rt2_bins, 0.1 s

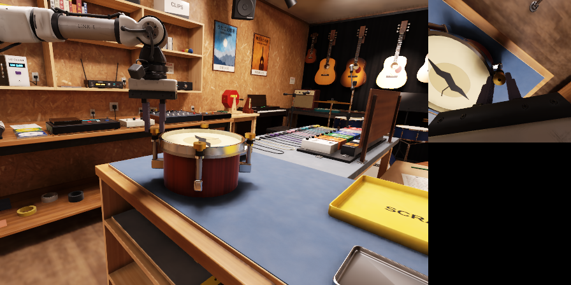R 710 92 153, 0 0 -100, -75 67 -1, 26. Base. Camera 402 -427 263, 69 68 -24, 71 -70 5

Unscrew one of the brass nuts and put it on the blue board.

0 128 128 128 130 129 172 255 128 128 128
